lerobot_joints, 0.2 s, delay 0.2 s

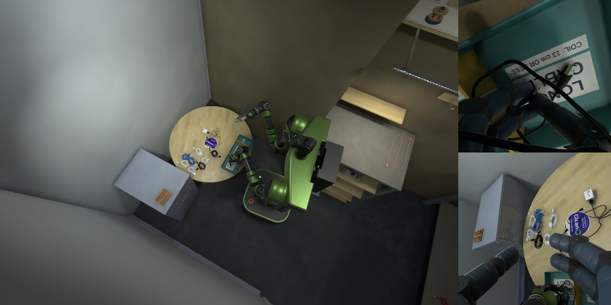R joints 42 4 128 96 -97 101, 494 -298 415, 70 46 -55, -1 -76 -65, 30, tips 0 -24 145, 12 23 146, -12 23 146. L joints -50 12 78 -40 -95 -75, 439 -88 47, 9 -7 -99, 58 82 -1, 0, tips 0 3 145, 12 -11 148, -12 -1 146. Torso joints 441. Base. Camera 243 548 1984, 13 -34 -93, -93 -38 1
{"right_j1.pos": 42.3, "right_j2.pos": 4.4, "right_j3.pos": 127.5, "right_j4.pos": 96.4, "right_j5.pos": -97.1, "right_j6.pos": 100.9, "right_grip.pos": 24, "right_thumb_x.pos": 0.0, "right_thumb_y.pos": -24.0, "right_thumb_z.pos": 145.1, "right_index_x.pos": 11.5, "right_index_y.pos": 23.3, "right_index_z.pos": 146.3, "right_middle_x.pos": -11.5, "right_middle_y.pos": 23.2, "right_middle_z.pos": 146.2, "left_j1.pos": -49.6, "left_j2.pos": 12.4, "left_j3.pos": 78.1, "left_j4.pos": -39.9, "left_j5.pos": -94.7, "left_j6.pos": -75.1, "left_grip.pos": 0, "left_thumb_x.pos": 0.0, "left_thumb_y.pos": 2.9, "left_thumb_z.pos": 144.7, "left_index_x.pos": 11.5, "left_index_y.pos": -10.8, "left_index_z.pos": 148.0, "left_middle_x.pos": -11.5, "left_middle_y.pos": -1.1, "left_middle_z.pos": 145.9, "t1.pos": 440.9, "forward.pos": 0.0, "left.pos": 0.0, "turn_left.pos": 0.0}

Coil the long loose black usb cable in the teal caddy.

{"right_j1.pos": 42.3, "right_j2.pos": 4.4, "right_j3.pos": 127.5, "right_j4.pos": 96.4, "right_j5.pos": -97.1, "right_j6.pos": 100.9, "right_grip.pos": 24, "right_thumb_x.pos": 0.0, "right_thumb_y.pos": -24.4, "right_thumb_z.pos": 145.4, "right_index_x.pos": 11.5, "right_index_y.pos": 23.4, "right_index_z.pos": 146.3, "right_middle_x.pos": -11.5, "right_middle_y.pos": 23.3, "right_middle_z.pos": 146.1, "left_j1.pos": -49.1, "left_j2.pos": 14.6, "left_j3.pos": 74.6, "left_j4.pos": -39.4, "left_j5.pos": -96.2, "left_j6.pos": -78.3, "left_grip.pos": 0, "left_thumb_x.pos": 0.0, "left_thumb_y.pos": -3.1, "left_thumb_z.pos": 141.8, "left_index_x.pos": 11.5, "left_index_y.pos": -0.9, "left_index_z.pos": 144.0, "left_middle_x.pos": -11.5, "left_middle_y.pos": 2.1, "left_middle_z.pos": 144.1, "t1.pos": 440.9, "forward.pos": 0.2, "left.pos": -0.1, "turn_left.pos": 0.0}
